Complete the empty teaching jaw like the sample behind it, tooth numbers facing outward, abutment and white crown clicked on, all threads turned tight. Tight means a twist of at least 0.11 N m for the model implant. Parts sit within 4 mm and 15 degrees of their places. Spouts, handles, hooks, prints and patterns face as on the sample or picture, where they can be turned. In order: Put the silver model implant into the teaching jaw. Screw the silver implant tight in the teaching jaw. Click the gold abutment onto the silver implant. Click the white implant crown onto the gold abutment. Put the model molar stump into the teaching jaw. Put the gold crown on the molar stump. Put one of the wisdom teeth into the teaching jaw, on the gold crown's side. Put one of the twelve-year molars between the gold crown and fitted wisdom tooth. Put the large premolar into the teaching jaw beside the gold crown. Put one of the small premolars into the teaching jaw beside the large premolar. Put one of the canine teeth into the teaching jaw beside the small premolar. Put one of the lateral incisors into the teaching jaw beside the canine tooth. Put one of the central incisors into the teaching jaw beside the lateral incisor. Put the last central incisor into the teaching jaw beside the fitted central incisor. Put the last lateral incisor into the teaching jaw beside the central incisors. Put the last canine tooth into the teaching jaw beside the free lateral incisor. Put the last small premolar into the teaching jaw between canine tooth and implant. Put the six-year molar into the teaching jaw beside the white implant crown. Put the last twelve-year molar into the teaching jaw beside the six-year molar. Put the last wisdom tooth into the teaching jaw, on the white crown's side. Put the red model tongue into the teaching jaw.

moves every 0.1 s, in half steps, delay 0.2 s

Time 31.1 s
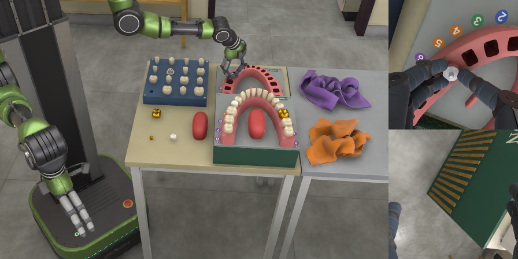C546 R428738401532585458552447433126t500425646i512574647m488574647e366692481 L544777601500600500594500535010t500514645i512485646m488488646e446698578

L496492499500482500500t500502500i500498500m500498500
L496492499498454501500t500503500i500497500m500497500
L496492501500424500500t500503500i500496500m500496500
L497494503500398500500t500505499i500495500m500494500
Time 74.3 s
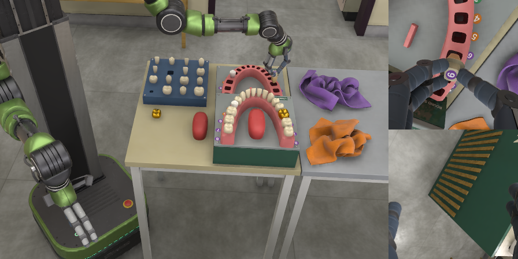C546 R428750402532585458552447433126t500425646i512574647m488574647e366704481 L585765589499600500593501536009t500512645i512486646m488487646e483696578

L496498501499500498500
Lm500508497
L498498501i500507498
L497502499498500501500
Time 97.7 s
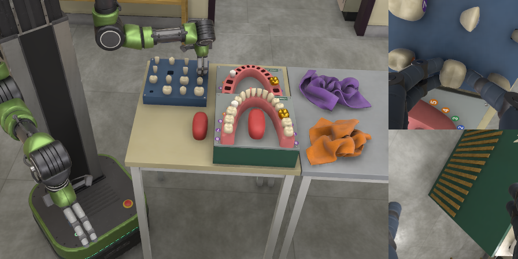C546 R428750401532585458552447433126t500425646i512574647m488574647e366704481 L511777609500600500488500599023t500520645i512481646m488480646e429711575

L549420475500532500500
L591440452500558500500i500510497m500511497
L625464432500576500500t500486495i500511496m500512496
L637480426500582500500
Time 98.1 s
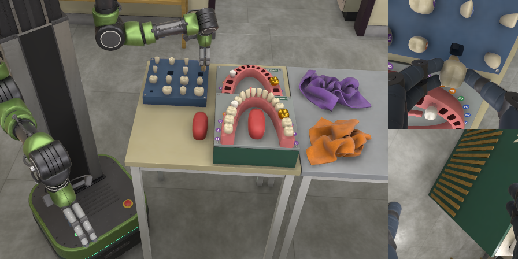C546 R428750401532585458552447433126t500425646i512574647m488574647e366704481 L516764606500600500499500600023t500520645i512481646m488480646e430711575

L641488424500584500500t500485495i500512496m500513496
L641490424497584499500t500483494i500514495m500514495
L641490424497584499500
L641492424497584499500
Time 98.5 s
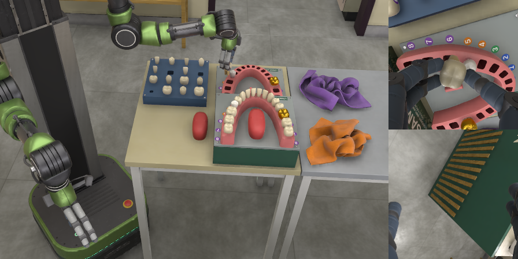C546 R428750401532585458552447433126t500425646i512574647m488574647e367704481 L541760593499600501548500588023t500520645i512481646m488480646e444710576

L641494424499584498500
L639496425499584496500
L632500430499578496500
L617508439499570496500
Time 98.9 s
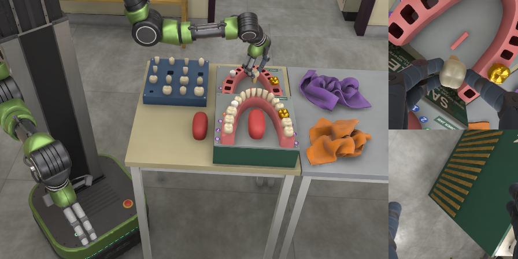C546 R428750402532585458552447433126t500425646i512574647m488574647e366704481 L566759580499600500585501553023t500520645i512481646m488480646e463706574

L579524458499548496500
L539536478497528499500
L511532494
hold
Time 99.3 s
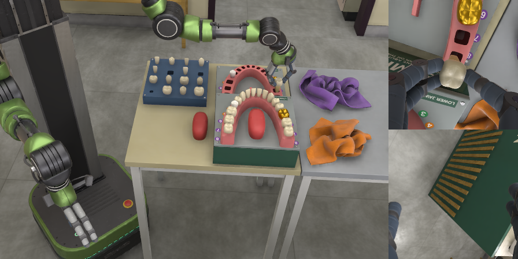C546 R428750401532585458552447433126t500425646i512574647m488574647e366704481 L585762570499600501599500517023t500520645i512481646m488480646e481698572

hold
L496498501499500498500
hold
hold
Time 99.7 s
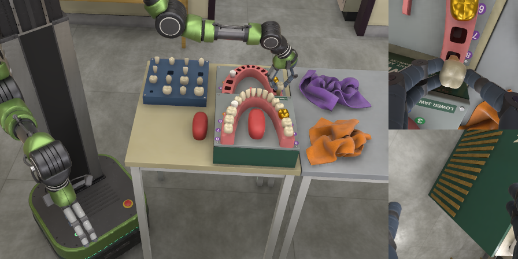C546 R428750402532585458552447433126t500425646i512574647m488574647e366704481 L586765569499600500599501514023t500520645i512481646m488480646e483696572

hold
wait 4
L497510499
L497524499
L497534499498500501500
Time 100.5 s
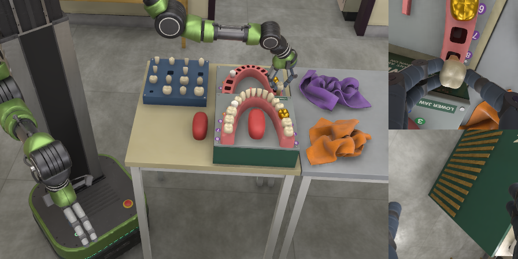C546 R428750402532585458552447433126t500425646i512574647m488574647e366704481 L586765569500600500599500514023t500520645i512481646m488480646e483697572

L496536499
L496536499
L496536499499500498500
L494540500
